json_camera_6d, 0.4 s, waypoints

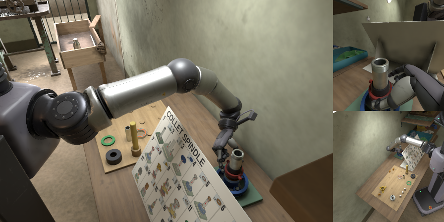R 211 173 770, 36 93 -6, -86 31 -40, 46, tips 13 -1 104, 12 77 105, 6 38 54, -8 35 47. Base. Camera 730, -1 -78 -62
{"arm": {"position": [0.211, 0.173, 0.770], "rotation": [0.355, -0.198, -0.914, -0.863, 0.307, -0.401], "gripper": 0.046, "thumb": [0.013, -0.001, 0.104], "index": [0.012, 0.077, 0.105], "middle": [0.006, 0.038, 0.054], "ring": [-0.008, 0.035, 0.047]}, "base": [0.000, 0.000, 0.000]}

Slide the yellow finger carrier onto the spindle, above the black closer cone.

{"arm": {"position": [0.140, 0.028, 0.803], "rotation": [0.587, -0.315, -0.746, -0.560, 0.507, -0.655], "gripper": 0.053, "thumb": [0.013, -0.005, 0.104], "index": [0.012, 0.083, 0.105], "middle": [0.006, 0.037, 0.062], "ring": [-0.008, 0.034, 0.055]}, "base": [0.000, 0.000, 0.000]}
